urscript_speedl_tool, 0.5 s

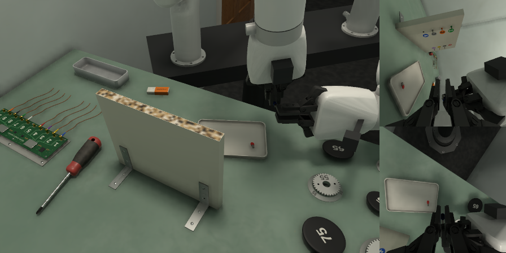R 149 403 491, 12 98 15, 99 -12 1, 7. L 173 422 445, -100 0 2, 0 -98 18, 10. Camera 1339, -4 71 71, 100 6 0

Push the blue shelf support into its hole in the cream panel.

speedl(in_tool([-0.025, 0.006, -0.005, -0.09, 0.00, -0.01]), a=5) # right
rq_move(255) # right
speedl(in_tool([0.000, 0.000, 0.000, 0.00, 0.00, 0.00]), a=5) # left
rq_move(226) # left
